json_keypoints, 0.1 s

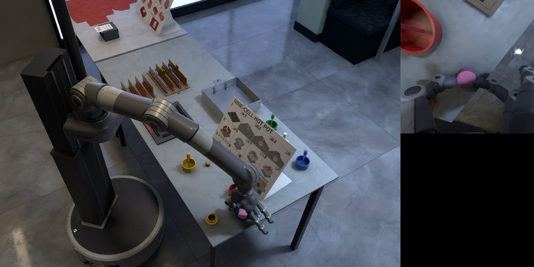R 774 -175 821, 6 -2 -100, 95 -32 6, 36, tips 0 -33 158, 30 115 164, 0 26 160, -30 117 164. Base. Camera 779 -1010 2199, -16 67 -73, 97 23 0
{"arm": {"points": [767.7, -172.8, 941.3, 748.1, -166.3, 819.8, 800.7, -183.9, 823.1], "thumb": [0.0, -32.7, 158.0], "index": [30.3, 115.1, 164.4], "middle": [0.0, 26.2, 160.0], "ring": [-30.3, 117.0, 163.7]}, "base": [0.0, 0.0, 0.000]}

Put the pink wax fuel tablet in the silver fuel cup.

{"arm": {"points": [767.8, -172.6, 940.9, 755.2, -168.5, 819.9, 793.7, -181.4, 822.3], "thumb": [0.0, -29.7, 157.1], "index": [30.3, 108.1, 169.4], "middle": [0.0, 21.2, 158.4], "ring": [-30.3, 116.0, 164.7]}, "base": [0.0, 0.0, -0.001]}
